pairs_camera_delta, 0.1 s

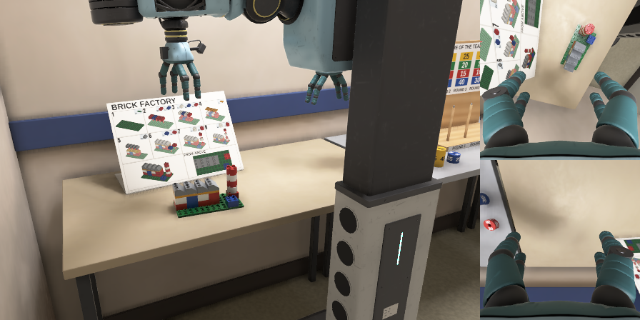R 297 -212 1282, 2 94 35, -91 16 -39, 112, tips 19 -66 131, 19 66 131, -19 66 131, -19 -66 131. L -166 -189 1044, 2 94 35, 66 25 -71, 100, tips 19 58 131, 19 -58 131, -19 -58 131, -19 58 131. Base. Camera 510, -2 -94 -35

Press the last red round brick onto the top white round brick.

done
